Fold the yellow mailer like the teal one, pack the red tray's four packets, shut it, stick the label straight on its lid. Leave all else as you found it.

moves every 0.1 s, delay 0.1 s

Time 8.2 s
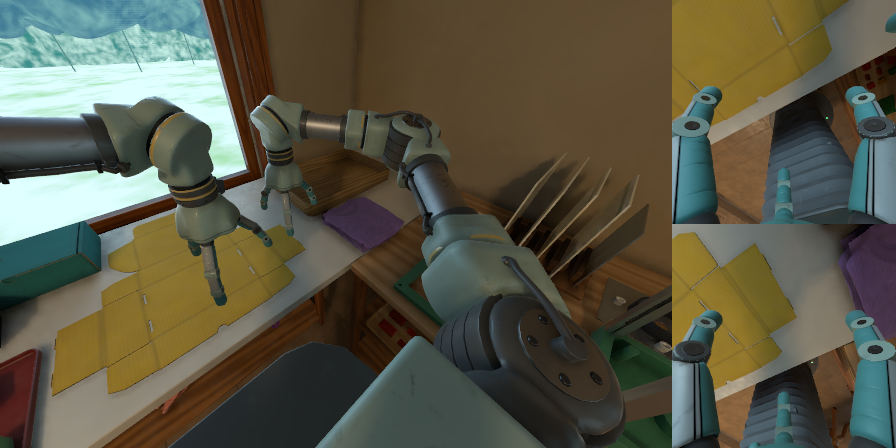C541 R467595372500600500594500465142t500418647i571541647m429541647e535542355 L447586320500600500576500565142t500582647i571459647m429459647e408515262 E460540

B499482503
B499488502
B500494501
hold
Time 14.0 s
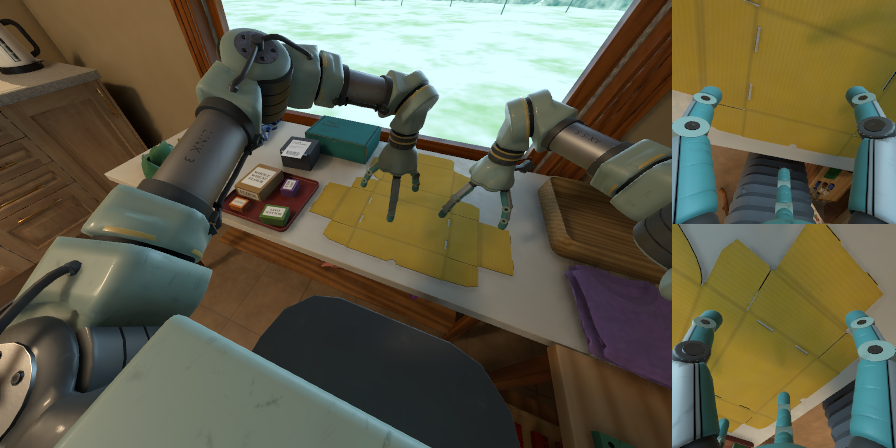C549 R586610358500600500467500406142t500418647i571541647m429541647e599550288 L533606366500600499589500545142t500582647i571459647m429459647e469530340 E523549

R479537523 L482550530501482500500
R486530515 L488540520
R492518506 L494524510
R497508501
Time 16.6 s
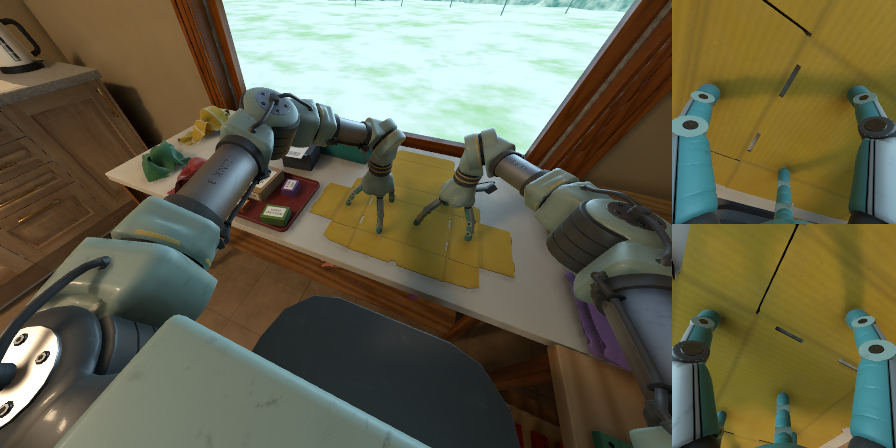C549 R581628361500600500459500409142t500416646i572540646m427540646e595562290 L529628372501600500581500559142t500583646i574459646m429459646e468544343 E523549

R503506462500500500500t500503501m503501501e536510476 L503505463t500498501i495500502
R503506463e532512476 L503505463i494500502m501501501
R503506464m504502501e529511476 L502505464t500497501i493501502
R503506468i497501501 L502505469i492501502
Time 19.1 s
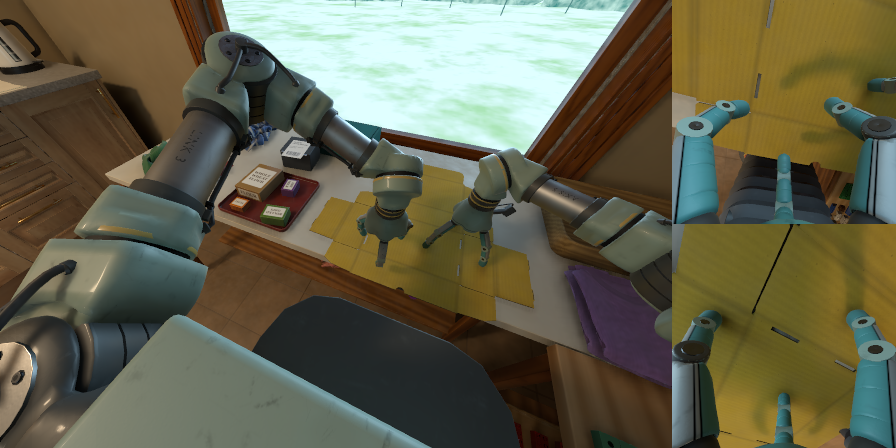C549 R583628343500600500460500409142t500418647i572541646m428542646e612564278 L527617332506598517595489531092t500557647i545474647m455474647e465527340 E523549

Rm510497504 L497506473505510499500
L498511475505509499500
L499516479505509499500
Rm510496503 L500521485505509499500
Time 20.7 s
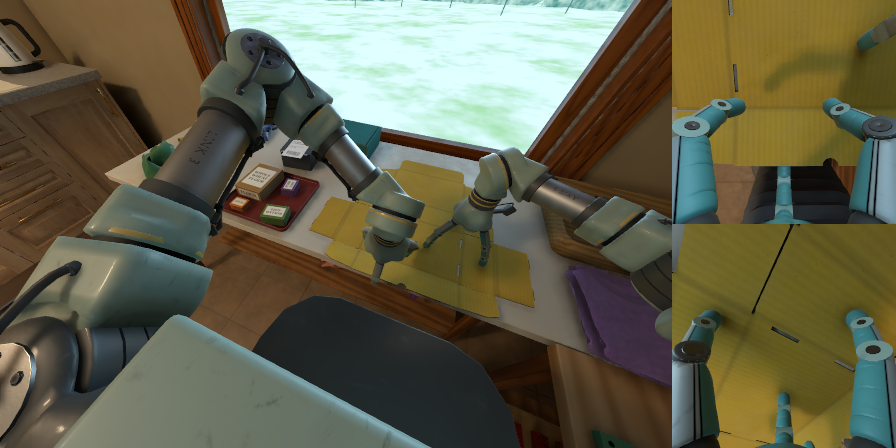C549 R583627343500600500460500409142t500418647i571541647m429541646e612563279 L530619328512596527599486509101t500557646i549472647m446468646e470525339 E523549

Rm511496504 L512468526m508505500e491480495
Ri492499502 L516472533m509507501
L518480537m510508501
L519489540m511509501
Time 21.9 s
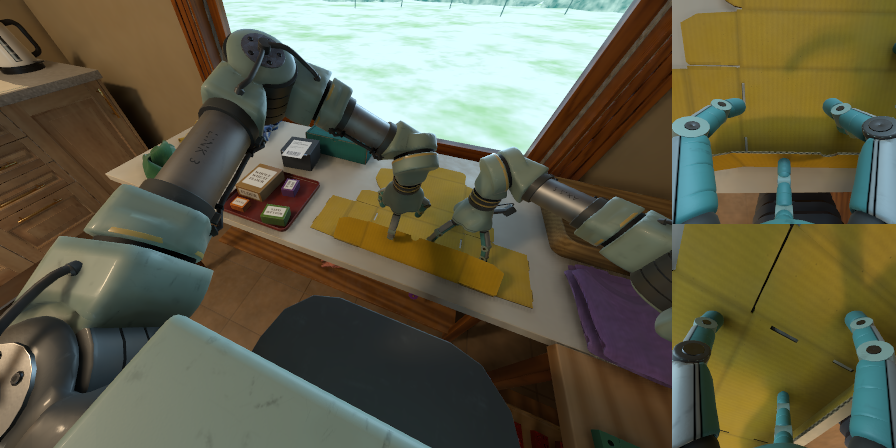C549 R583627343500600500459500409142t500420647i570541647m429539647e612564279 L542614355511596525599486509098t500557646i549472647m450471646e472527340 E523549

L493484485m510507502
Rt500502500m510500502 L488478473
L484480463
Rt500501500 L481489458
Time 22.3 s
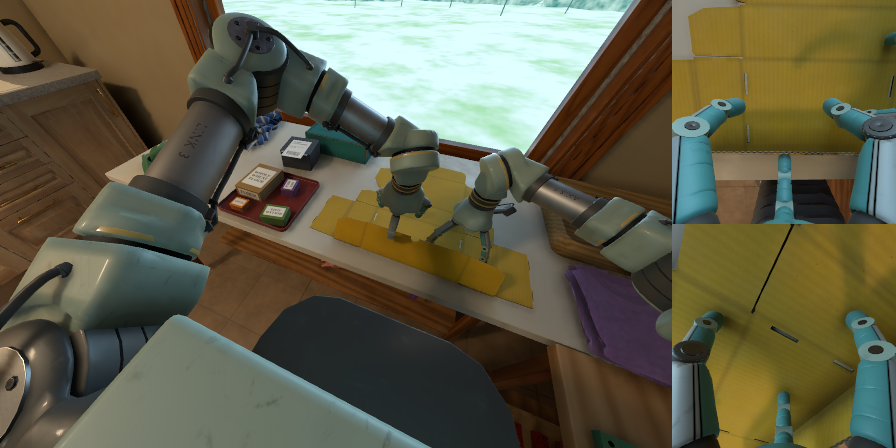C549 R583627343500600500459500409142t500420647i571541647m430540647e612564278 L537608345512596527598485509092t500557646i549472647m457476647e468521338 E523549

Rt500500501 L482499459m502501500
L485507465m499500500e502496498
Rm509500503 L490508475m496497499e503499499
Lm494495499
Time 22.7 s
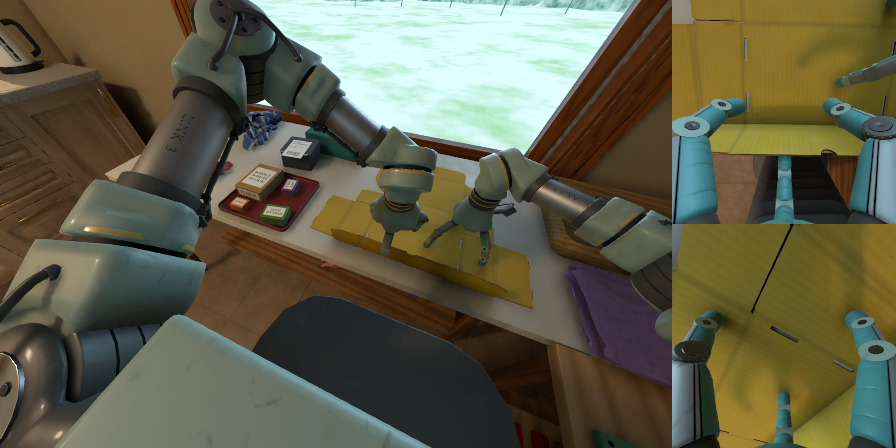C549 R583627343500600500459500409142t500419647i571541647m430540647e612564279 L533610335512595527598485509092t500557646i549472647m457476647e468518337 E523549

Rt500500499 Lm494495499
Rt500499500m508500503
Ri494499503
Rt500499500
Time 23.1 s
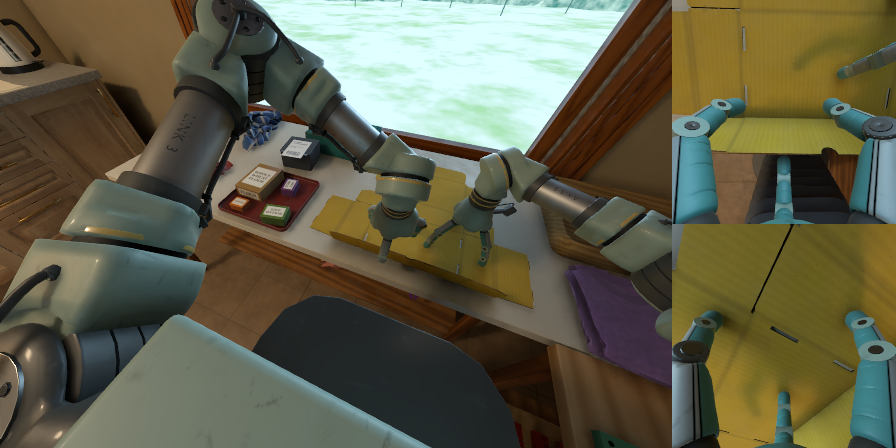C549 R583627343500600500459500409142t500419647i571541647m430541647e612564278 L532610334512596527598485509097t500557646i549472647m451472646e468518337 E523549

Ri495499502
Rm507500502
L500500500
Rm507501502 L500501500
Rt500499499m506501502
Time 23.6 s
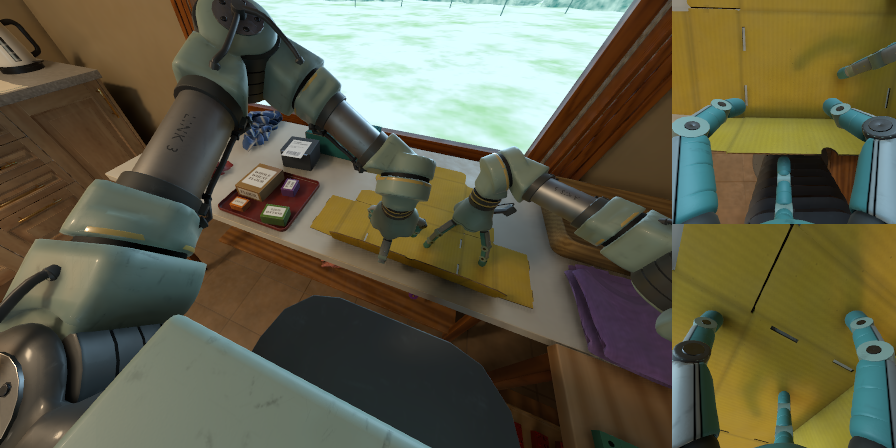C549 R583627343500600500459500409142t500419647i570541647m430540647e612564279 L532610334512596527598485509097t500557646i549472647m451472646e468519337 E523549

L500500500
hold
Rt500498500
Rm506501501
Ri496499501m505501501 L499499500500502500500t500495500i496502500m504502500
L494499500502510498500t500487500i490506500m511506500
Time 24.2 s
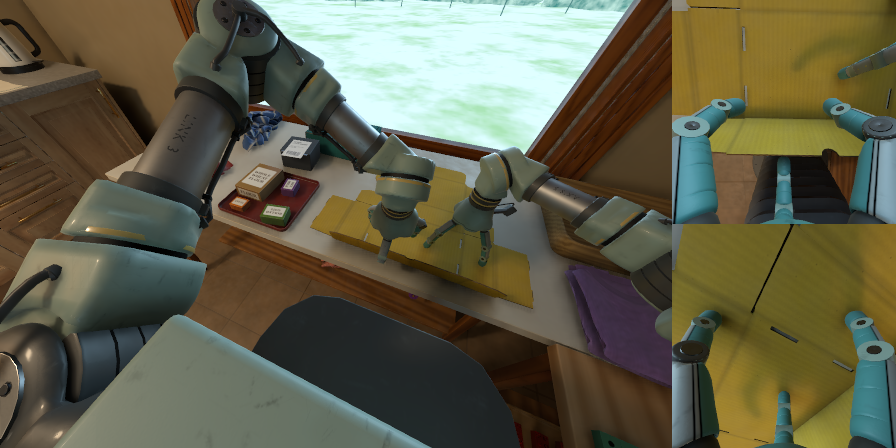C549 R583627343500600500459500409142t500418647i570541647m430541647e612564279 L532610334512596527598485509097t500557646i549472647m451472646e468519337 E523549

L487499500503519495500i490506500m511506500
L479499500505529492500t500496500i495503500m506504500
Rm505501501 L474500501506536491500t500486498i481511496m519511496
Rt500500499 L471501501507540490500t500497500i495503500m504503500
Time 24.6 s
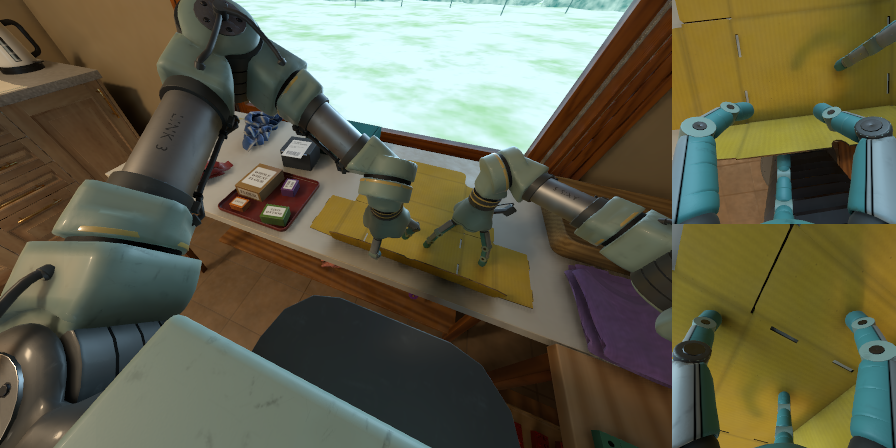C549 R583627343500600500459500409142t500417647i570541646m430541647e612564279 L528610334524593526597479484075t500546646i540477647m461477646e454520339 E523549

Ri497499502m504501501 L469501501507541490500t500484497i481511495m518511495e424521502
L467502502507542490500t500505500i507496501m492496501e416533498
L466503504507541490500m492496501e415539492
Rt500500501 L468503505507537491500t500509501m489493502e425537487
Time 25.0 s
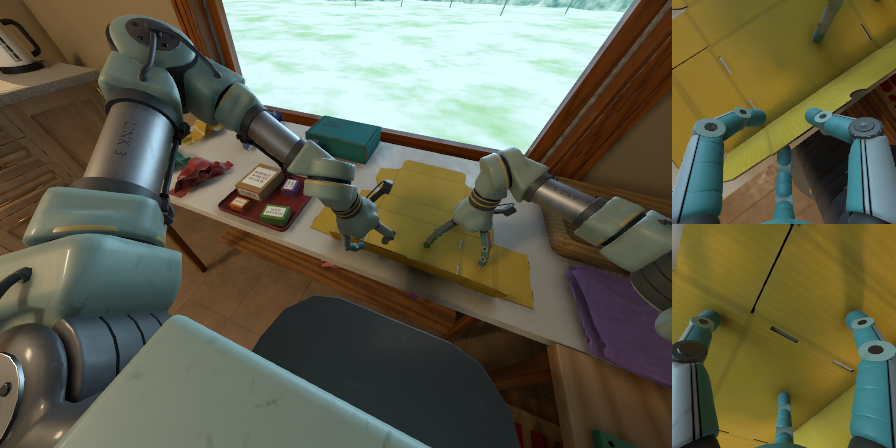C549 R583627343500600500459500409142t500418646i571541647m430541647e612564279 L518611335546587516574472439053t500537645i529483645m471483645e426529339 E523549

L473502507506532492500e442530485
Ri497498501m503501501 L484498513504521494500e465519489
Rt500501500 L497494522e488509496
Rt500501500 L510492527
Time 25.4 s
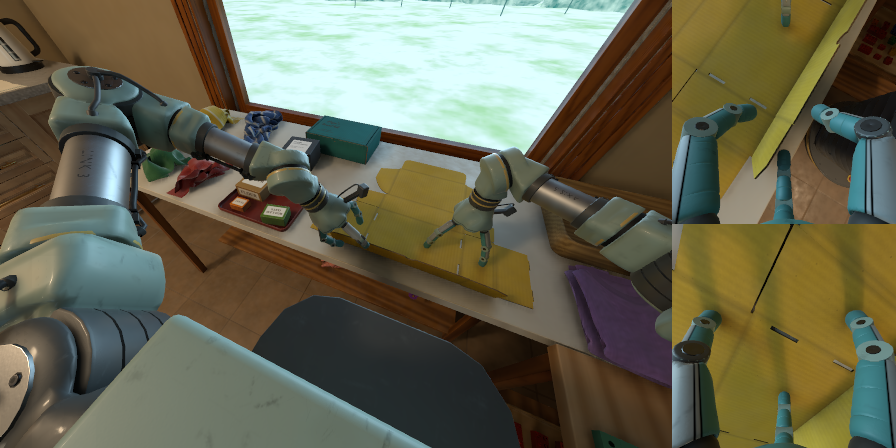C549 R583627343500600500459500409142t500417647i571541647m430541647e612564278 L510612338557582503547471416070t500543646i537478646m463478646e411537335 E523549

L519493528
Rm502501501 L527493524
L533494518
Rt500502501 L538495509
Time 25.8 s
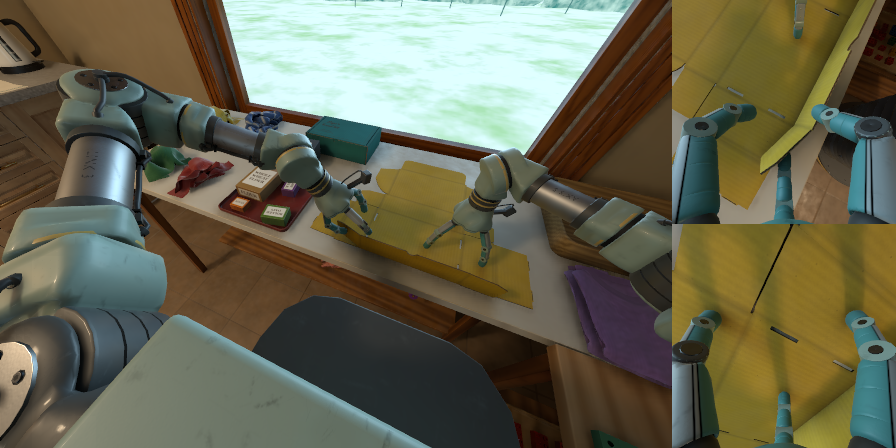C549 R583628343500600500459500409142t500418646i571541647m430541647e612564278 L516610347558582503545471416072t500543646i538478646m460478646e419536338 E523549

L540497500m503501500
L538498490
L534499482e535496508
Rt500503501m501501500 L527501476m503502500e531495505
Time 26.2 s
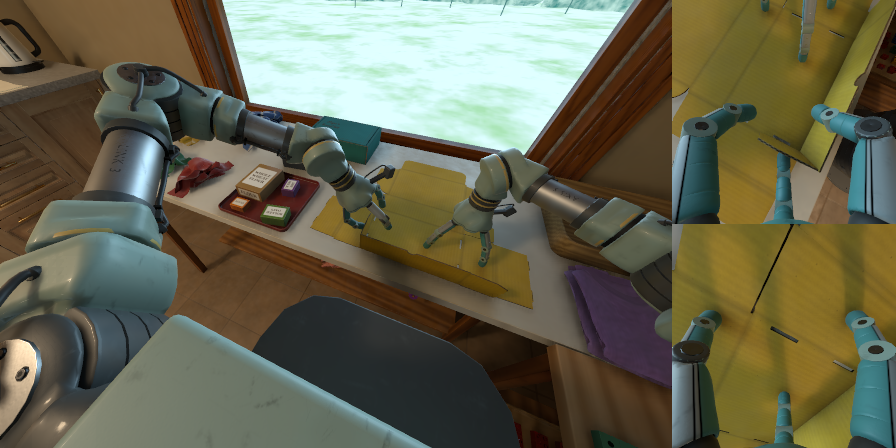C549 R583628343500600500459500409142t500418646i571541647m430541647e612564278 L529609347557582503545471416072t500543646i538478646m461477646e431535341 E523549

L520502472e523498504
L512502472m502503500
L506500478
L499497497
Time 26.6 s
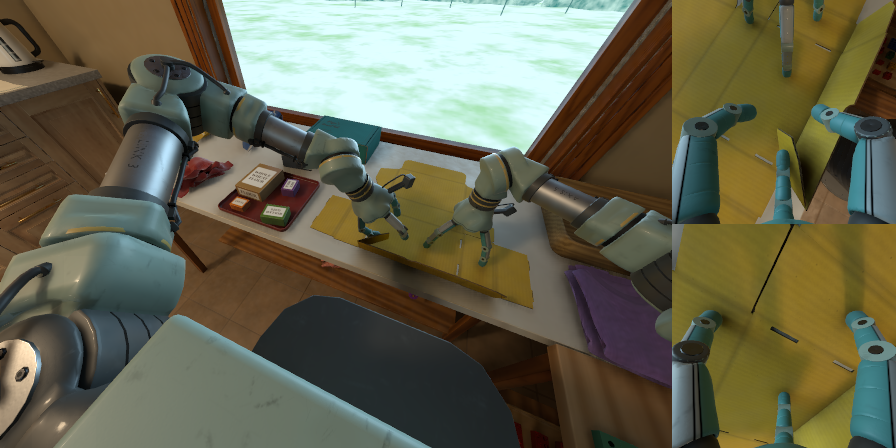C549 R583628343500600500459500409142t500418646i571541647m429541647e612564278 L535609338558582503545471416070t500543646i538478646m464478646e437534342 E523549

Rt500503502 L493494516m500502500
L484490528m499502500
Rt500504502 L476489527
Ri498498502 L469484520m498500500
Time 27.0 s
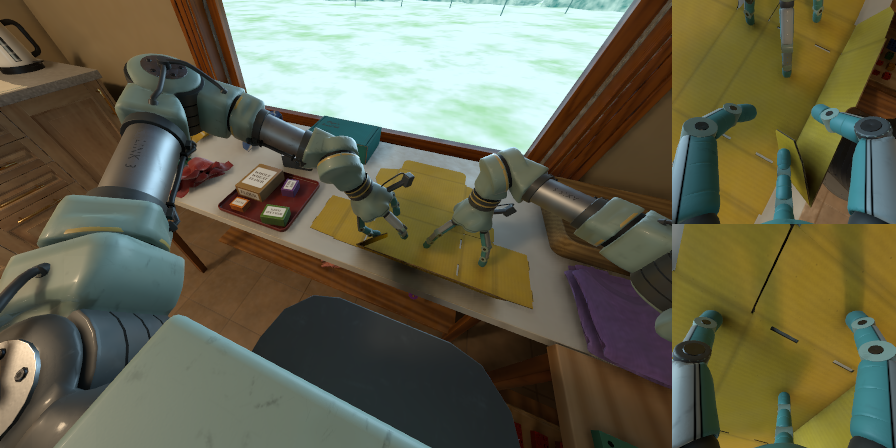C549 R583627343500600500459500409142t500418647i571541647m429541647e612564278 L532607343558582503545471416069t500543646i538478646m464480646e431533341 E523549

Rt500503501m501500501 L468481511m498499500
L477485504m499498500
Rt500502500 L488491501
Ri498498501
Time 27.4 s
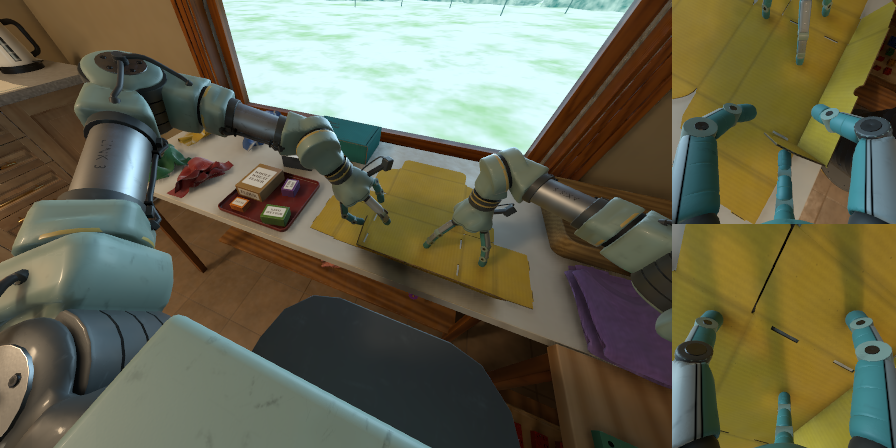C549 R583627343500600500459500409142t500419647i571541647m430541647e612564278 L523602347558581503545471416070t500543646i538478646m463479646e422531338 E523549

Rt500502500
Rm500501500
Rt500501501i498498500
R501504495501499500500t500509501i492495500m507496500 L501496499499497501500
R501497494502499501500t500513501i490494500m510494500 L501491499498492503500
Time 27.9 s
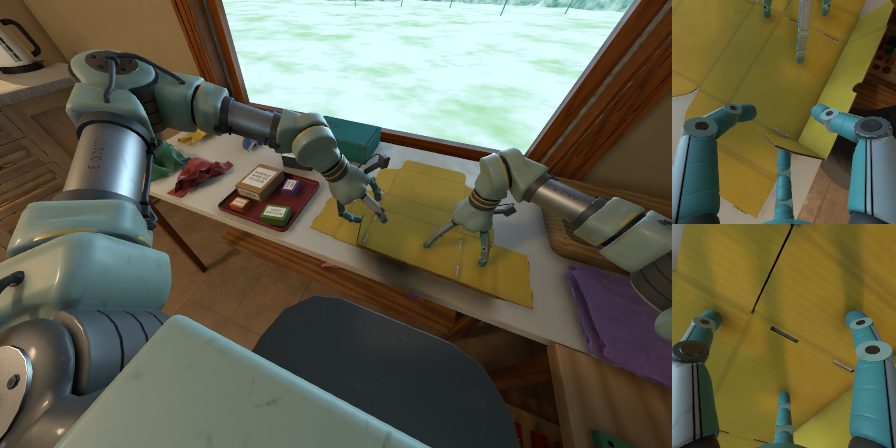C549 R583627343500600500459500409142t500418647i570541646m429540647e612564278 L522602348558582503546471416070t500543646i538478646m463478646e422531338 E523549

R502486492504498503500t500512500i489494500 L502484501496486504500e511481498
R502476491505498504500t500511500i488493501m510495500 L504479502494482506500
R501467490506498505500t500506499i489494500m509495499 L507479504493479506500
R500465489506498505500t500505500i490494500m509495499 L512484507493478507500
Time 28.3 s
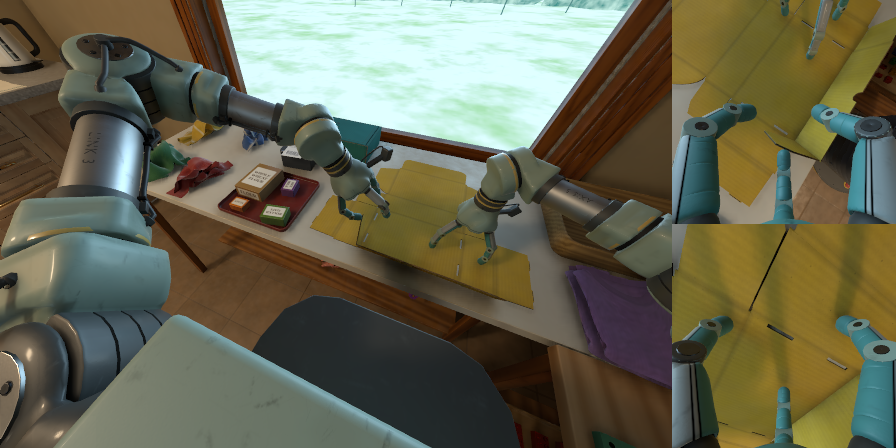C549 R583621340496600505461503408117t500433647i557533647m442533647e617561273 L523596349551585508563469429071t500543646i538478646m463478646e425524337 E523549

R500465488506498505500t500504500i490494500m509494500 L516492510493477507500
R499466487506497505500t500506500i490494500m510494500 L519500511493477507500
R498468485506497505500t500507500i490494500m511494500 L519507510493477506500
R497469483505498505500t500508500i490494500m510494500 L518512509493477506500
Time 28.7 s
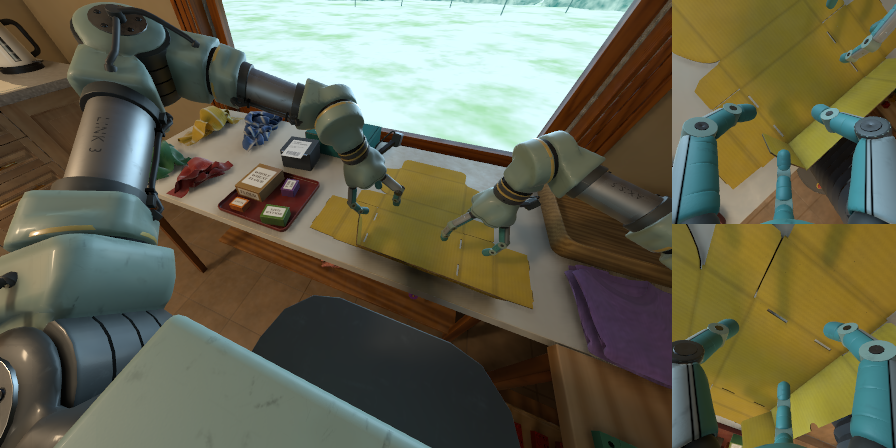C549 R583611337491599511463507407098t500438647i547527647m452527647e622558267 L527595352542590513580469448071t500543646i538478646m463478646e437520338 E523549

R496470480505498505500t500509500i496497500m504498500 L515515508493477506500
R495472478505498505500t500509500i496497500m504498500 L514517507492477507500
R494475476506498505500t500509500i497498500m504498500 L512518506492477507500
R493478474506497505500t500509499 L512520505493477507500
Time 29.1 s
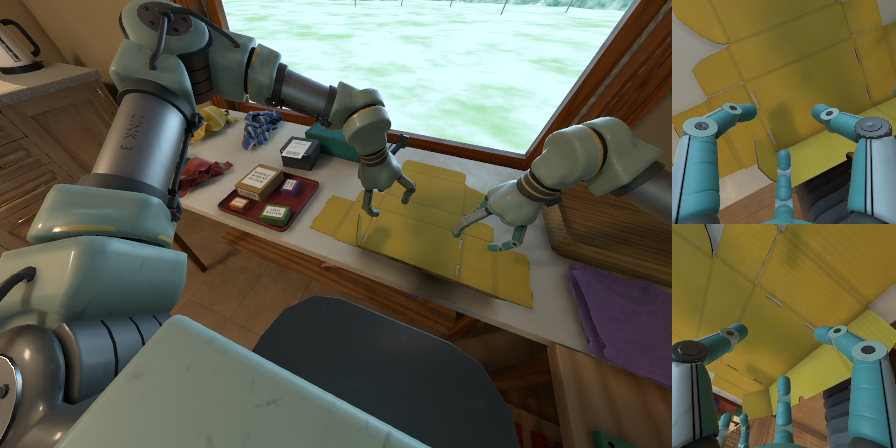C549 R581600329484597518465512407078t500450647i540522647m460523647e627555260 L533602356530594514594473479071t500543646i538478646m463478646e450521339 E523549

R492482472505497505500t500511499i483491496m517490497 L510520505493477506500
R491485470505497506500t500502500i499500499m501499499 L509521504493477506500
R490490469505498506500t500501500 L508521503493477506500
R489495469506498505500t500498500m493504501 L507522503493477507500
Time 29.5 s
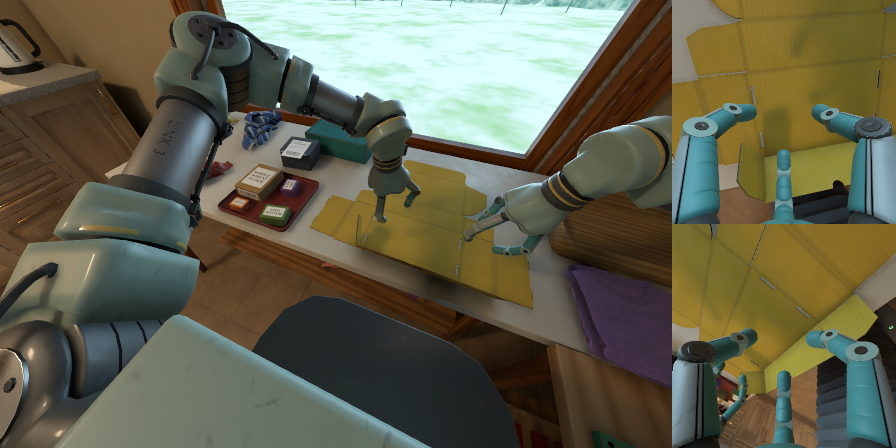C549 R578595321478595523467515407061t500458646i532518645m468518645e632557251 L536608357520597513598479504071t500543646i538478646m463478646e461524340 E523549

R490501469505498505500 L506522503493477507500
R491506470505498505500 L505522502493477507500
R492511472505498505500 L503522502493477506500
R492516475506498505500 L502523501493477506500
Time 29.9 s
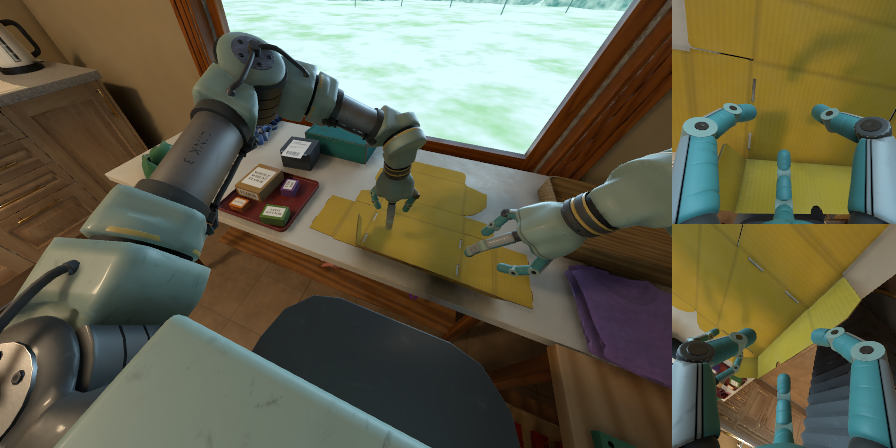C549 R575596311472591529468520407070t500456646i537521646m463521646e636561241 L538616358509599508594489533071t500543646i538478646m463478646e470530340 E523549

R494520478506497505500 L501521501493480506500
R496523481506497505500 L501517500494483505500
R498525485505497505500 L500515500496488503500
R499527489505498505500 L499516499
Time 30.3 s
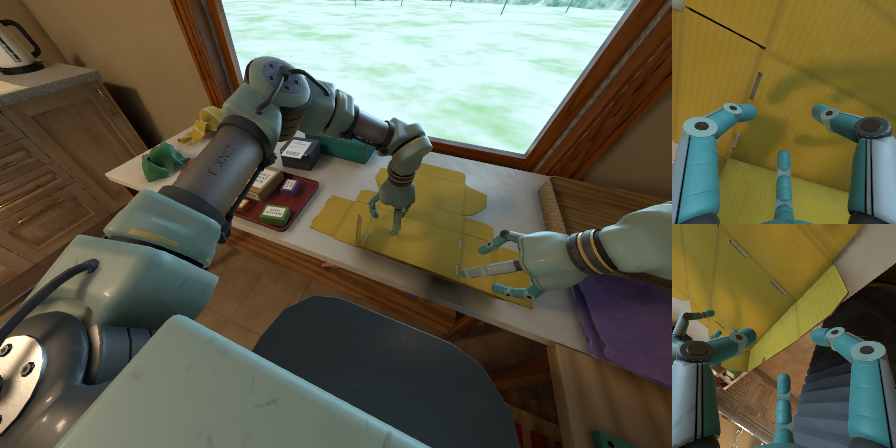C549 R573603304465587535470524408070t500456646i537522646m463521646e638568230 L539624359501600501584499554071t500543646i538478646m463478646e476536340 E523549

R501526492505498505500 L498516500
R502524495505498505500 L498513500
R506514503 L499510500
R513500516502499502500
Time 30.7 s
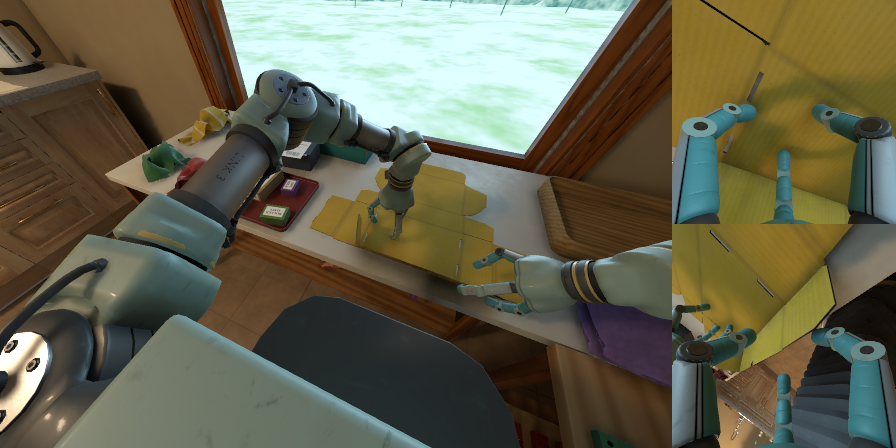C549 R574613302459582539470528409070t500456646i537522646m463522646e639574223 L539627360500600500582500557071t500543646i538478645m462478645e477539341 E523549

R517490528 Lm500501501
R515488535
R507490537
R498492538i501499501 Lt500501501i500501502m500502502
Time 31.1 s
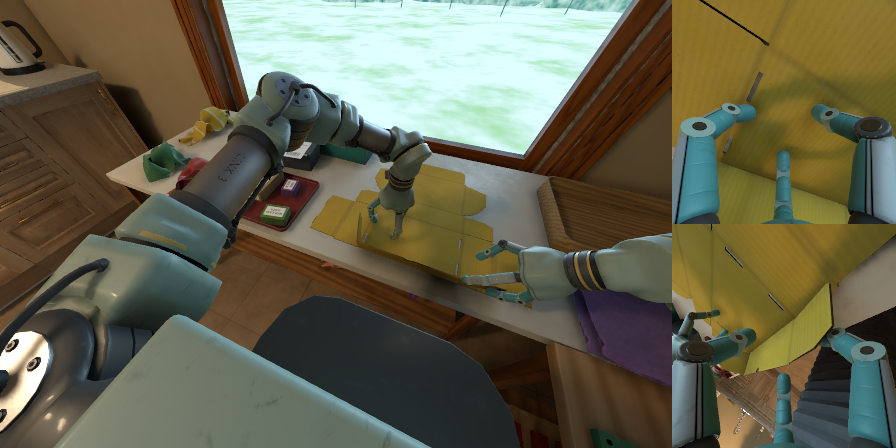C549 R579610311458582539471529409071t500456646i537523646m463521646e638573229 L539627360500600500582500557071t500543646i538477645m462477645e478539341 E523549

R488494537
R479496534 Li500502502
R471498527i498497500 L498510499m500503502
R466499519
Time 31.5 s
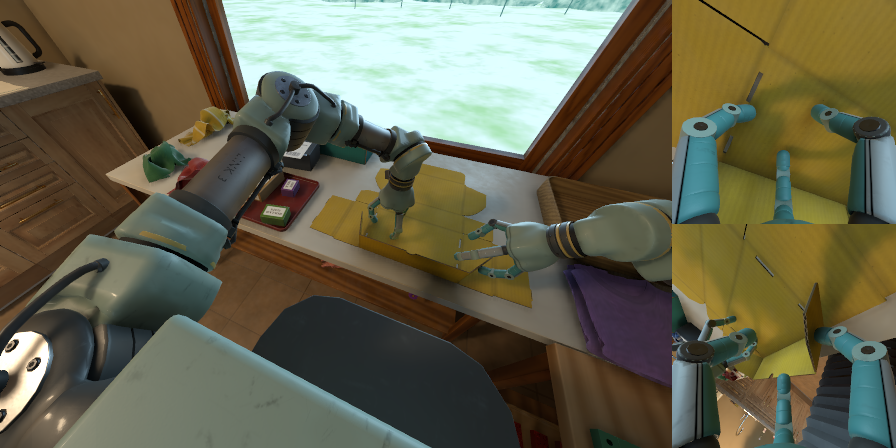C549 R575609323458582539471529409072t500456646i540523646m463521646e634574243 L539627360500600500582500557071t500543646i537477646m462477646e478539341 E523549

R464500510i497498500
R465501501 Lt500502500m499503501
R468502495i496499500 Li501502501
R474502491 Lm499503501
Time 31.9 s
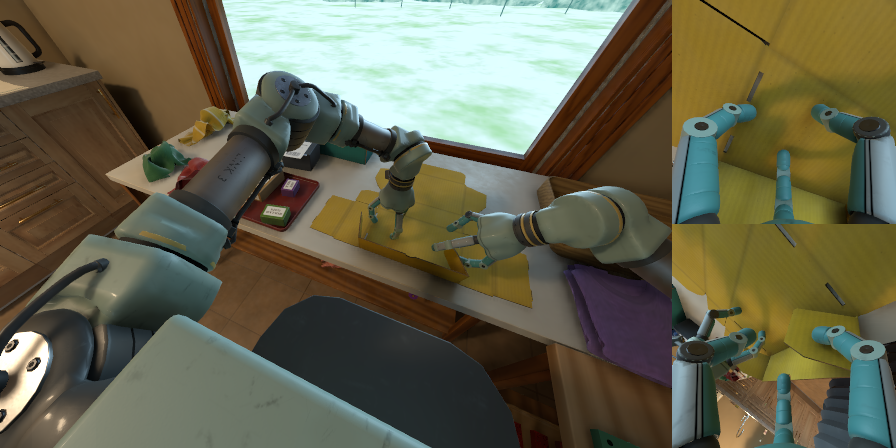C549 R563609326458582539471529409071t500456646i538521647m463521646e630576250 L539627359500600499582501557071t500544646i537478646m463478646e478539341 E523549

R488500494i497500499 Lm499503501
R508495502
R525491506 Lm499503501
R536489503
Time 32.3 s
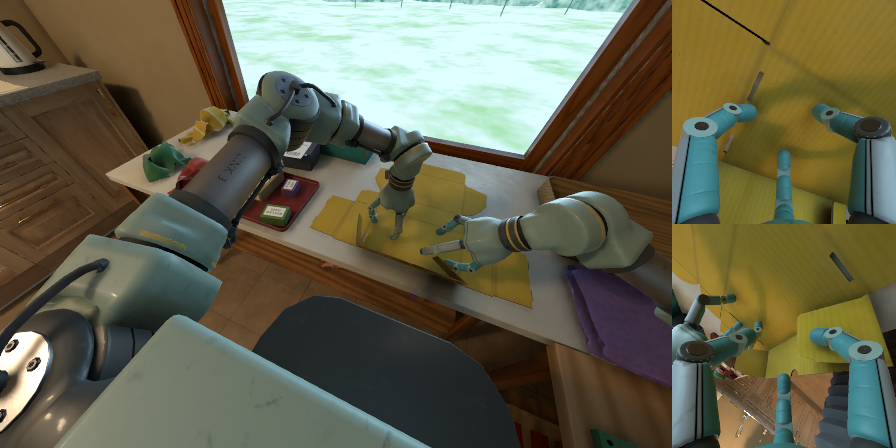C549 R563608326458582539471529409069t500456646i535520646m462522646e631575250 L539627359500600499582501557071t500544646i537478646m462478646e478539341 E523549

R537487494i501502500
R533482485i502502500
R524482484
R513487489
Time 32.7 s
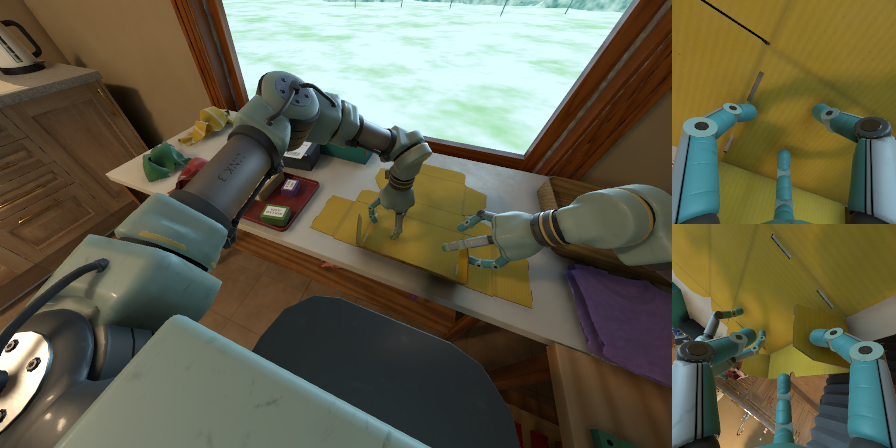C549 R574603322458582540470529409070t500456646i537522646m463522646e635571241 L539627360499600499582501557071t500544646i538478646m463478646e478539341 E523549

Lt500500501
hold
hold
hold
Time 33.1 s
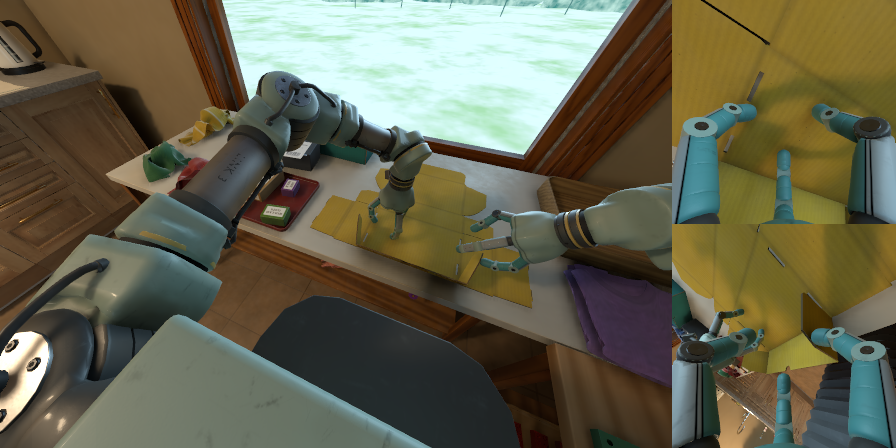C549 R576602321458582540471529409070t500456646i537522646m463521646e636570240 L539627360500600500582500557071t500544647i537478646m463478646e478539341 E523549

Lt500500499
R499500501 Lm498504501
R499501503
Li502502502
hold
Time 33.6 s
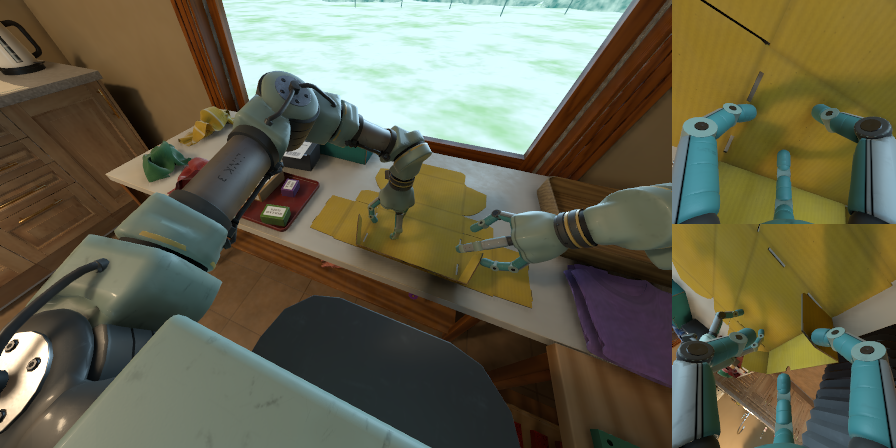C549 R576602321458582539471529409070t500456646i537522646m463521646e635571240 L539627360499600499582501557071t500544646i537478646m462478646e478539341 E523549

hold
R509496509498498497500t500503496i497498496m503499496 L496501506t500496496i498503497m502504497
R519493519496496494500t500508492i490494487m510494486 L492492513500501497500t500492493i490506487m510507487
R531499530494493490500t500511488i490494488m510494487 L487486526499500496500t500488488m511506487
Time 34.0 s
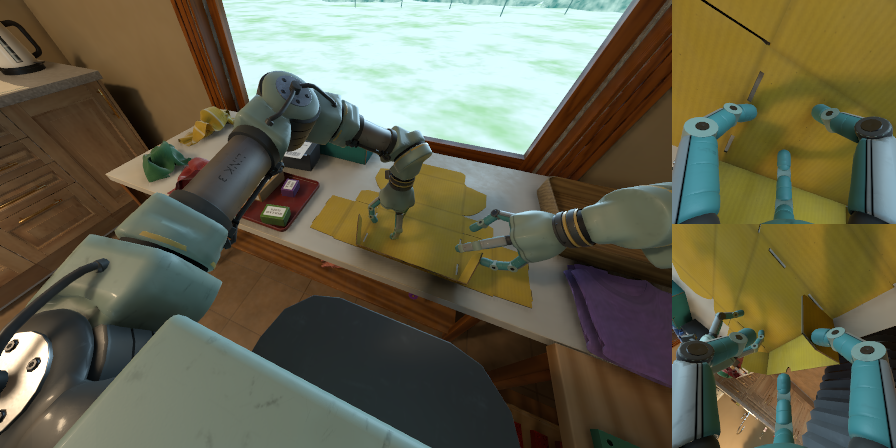C549 R577602323459583538472528408066t500458644i535521644m464521644e635569243 L538627360499600499582501557067t500541644i536480645m463480645e477539341 E523549

R537508535492491488500t500511490i492495491m509495490 L482480534499500495500t500489490i491504490m510504490
R540517536492491487500t500508497i496497500m504498501 L479482539499500495500t500492496i496502500m504501500
R541523537492491487500t500496503i499499499m501499499 L478487541499500495500t500505503i499500499m501500499
R541528537492491487500t500496500i499499499m501499499 L478493543499500496500t500504501i499501499m501500499
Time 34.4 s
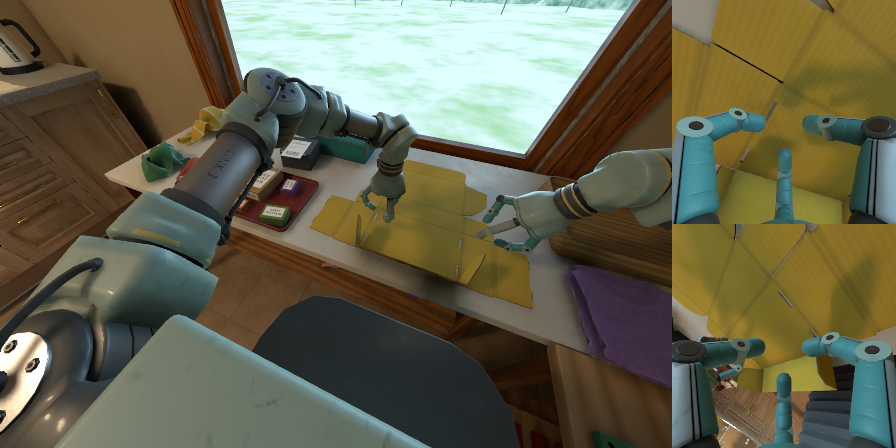C549 R590605334467591526485522404043t500471635i526515634m474515634e630563254 L533622371504600498582498557042t500529634i526485635m474485635e470539342 E523549

R541531537491490486500t500499497 L478498544498500496500t500501498i500500498m500500498
R539535535491490486500t500505496m500500499 L478504543498500496500t500496496i499500499m501500499
R536536532492491486500t500506497i492496496m508496496 L480509541499500496500t500495497i493504496m507504496
R527535524494492488500t500511496i484491491m516491491 L484514531499500497500t500489496i484509491m516509491
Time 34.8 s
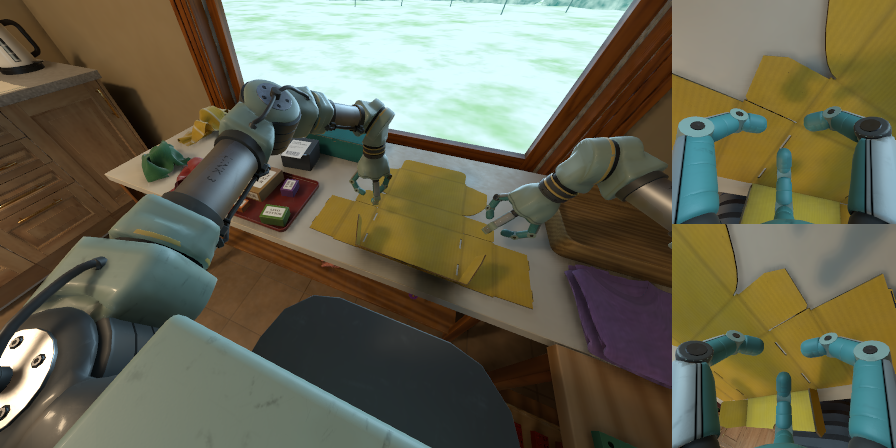C549 R605617346479597512499513401042t500470633i525514632m475514632e619560270 L526622387509599495582495557043t500531633i525486633m475486633e470546342 E523549

R518530516495494491500t500501499i499499499m501499499 L489517519t500501500i498501499m502501499
R508526507497496494500t500498501i506503503m494504503 L494519508500500499500t500501501i505497503m494497503
R502521502 L498518501
R498514500i506504503 L501512497
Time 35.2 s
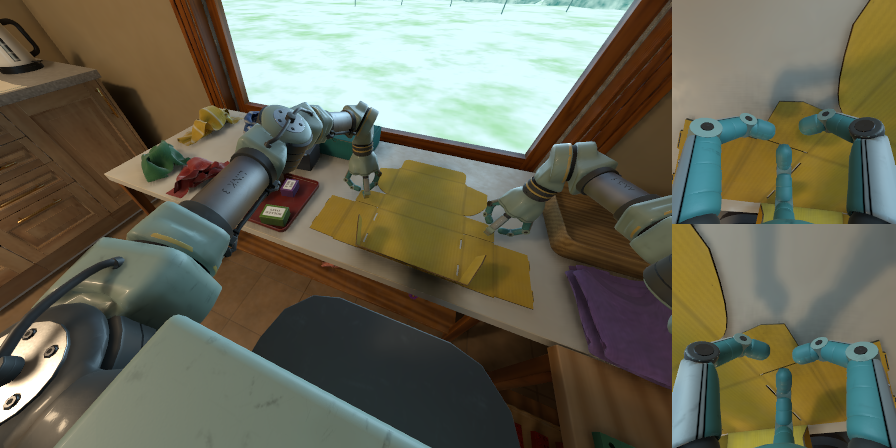C549 R612629352488599505508506400037t500472632i522513631m478513631e611563278 L523629394512599494582494557037t500528633i522487632m477487632e474554341 E523549

R495506501 L503506495
R491501502 L506500494
R488500503 L509500492i501499500
R489500503 L508500493i502499501
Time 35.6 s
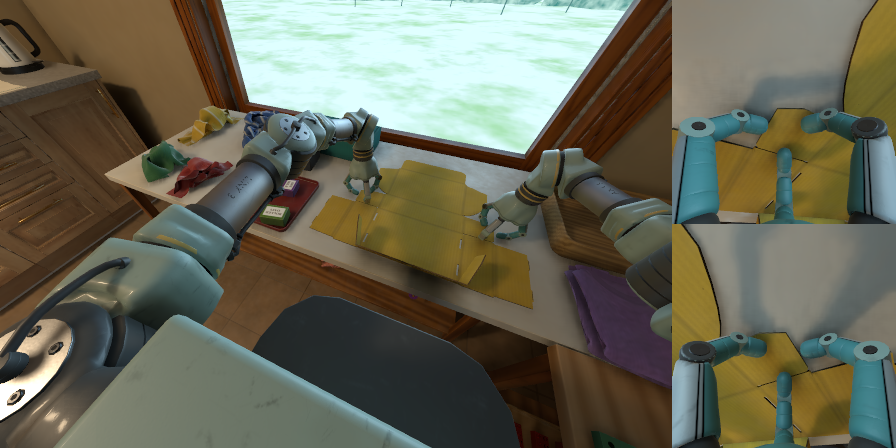C549 R610631353489599505508506400041t500471633i525515632m476515632e610564280 L525630393511599495582494557041t500529633i525485632m475486633e476555341 E523549

R491499502 L507499493
R493497501 L504497494
R494495500 L503495495i497503500
R495490500i495497500 L502490495i495504499
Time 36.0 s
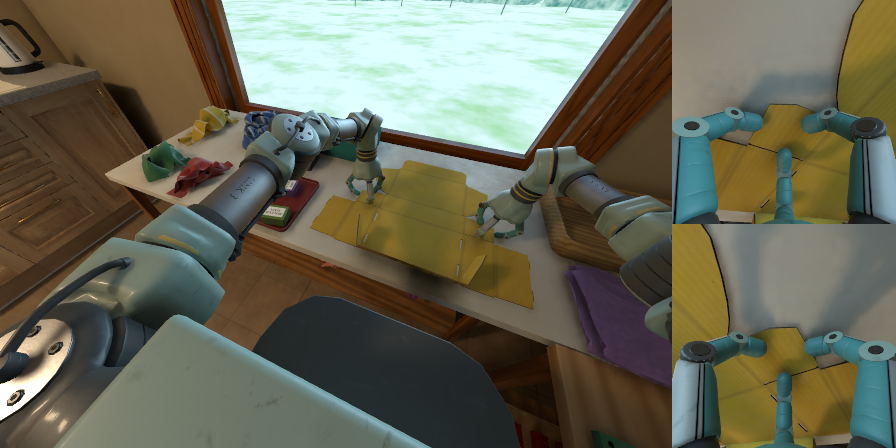C549 R609630354489599505507506400045t500471633i529517633m476515632e609563280 L526630393511599495582494557045t500529633i530483634m475486633e477554341 E523549

R494485500i494496499 L503485495i493505499
R492476501i493495498 L504476494i492505498
R488469502501500501500i491494497 L508470492i490505497
R480463506501500502500i490493496 L516464488499501498500i489506496
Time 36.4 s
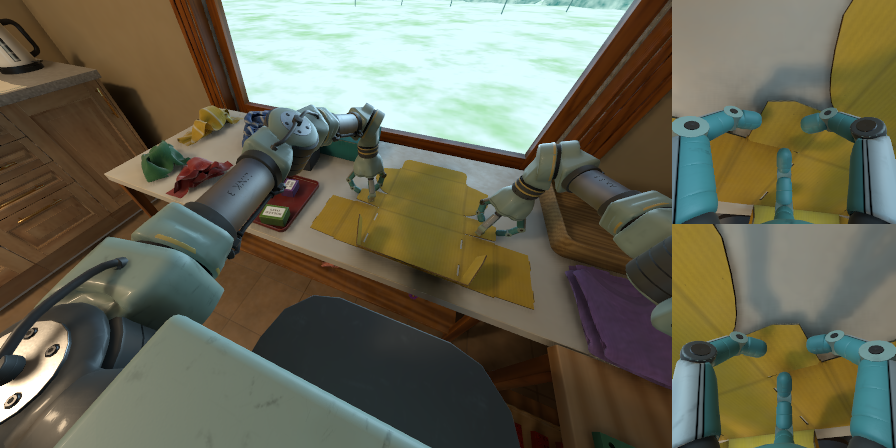C549 R607624354489599505507506400046t500471633i531518635m476515632e609559280 L527623392511599495582494557046t500529633i531483635m475486633e476550341 E523549

R472462510502500504500i488493495 L525463484498501496500i488507495
R462467516503499507500i487492495 L535467479497501493500i487507494
R454476520504499510500i486492495 L543477475495500491500i486508494
R450492521505499512500i488493497 L547493474494500489500
